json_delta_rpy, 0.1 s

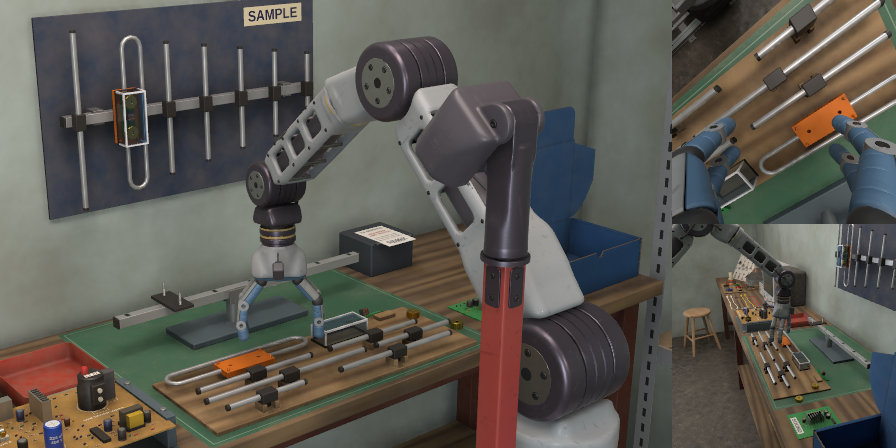R 897 1 83, -7 3 -100, 57 82 -2, 107, tips 18 -62 147, 18 62 146, -18 62 146, -18 -62 146. Base. Camera -450 968 806, 74 -60 -31, -63 -78 0

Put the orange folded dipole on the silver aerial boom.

{"arm": {"position": {"x": 8.7, "y": 10.1, "z": -2.7}, "rotation": {"roll": 0.1, "pitch": -1.3, "yaw": 6.1}}}
